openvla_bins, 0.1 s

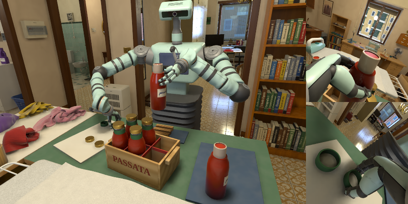R -227 136 1102, 3 94 35, 48 -32 81, 41, tips 13 12 105, 18 66 106, 3 65 106. L 25 -94 771, -88 48 0, -19 -34 92, 58, tips 12 -5 105, 17 -74 106, 2 -77 105. Base. Camera 534, -3 -93 -36

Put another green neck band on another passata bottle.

128 125 127 128 128 128 82 128 129 127 128 128 128 128 128 128 115 127 138 128 130 128 138 128 128 128 128 128 128 128 128 128 128 128 128
